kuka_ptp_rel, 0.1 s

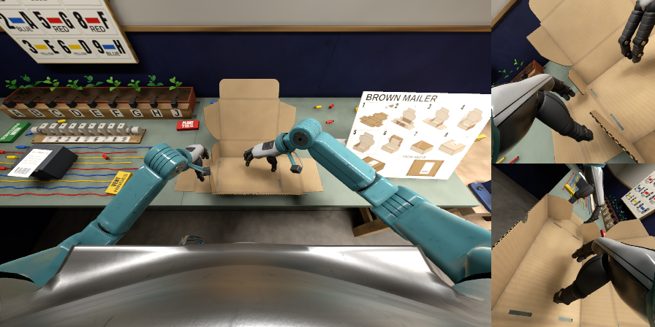R joints 35 26 -48 100 56 -69 -25, 419 -58 45, 2 -2 -100, 30 95 -1, 84, tips 15 1 125, 21 99 126, 4 101 126. L joints 13 27 -32 122 9 -83 43, 410 154 52, 0 -9 -100, -100 0 0, 80, tips 15 1 125, 21 -93 126, 4 -95 125. Torso joints 472. Base. Head 0 57. Camera 95 0 565, 54 0 -84, 0 -100 0

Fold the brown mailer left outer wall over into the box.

R: PTP_REL {A1 -1.49, A2 -0.11, A3 0.60, A4 3.59, A5 -4.72, A6 -2.28, A7 8.49}
R: GRIP(79.7)
R: SET_index({index_x 0.0, index_y -1.2, index_z -0.1})
R: SET_middle({middle_x 0.2, middle_y -1.1, middle_z -0.7})
L: PTP_REL {A1 -0.11, A2 0.25, A3 0.20, A4 0.04, A5 0.21, A6 0.17, A7 -0.08}
L: GRIP(62.8)
L: SET_thumb({thumb_x 0.0, thumb_y -2.8, thumb_z 0.3})
L: SET_index({index_x 0.0, index_y 3.2, index_z 0.1})
L: SET_middle({middle_x 0.0, middle_y 4.5, middle_z 0.0})
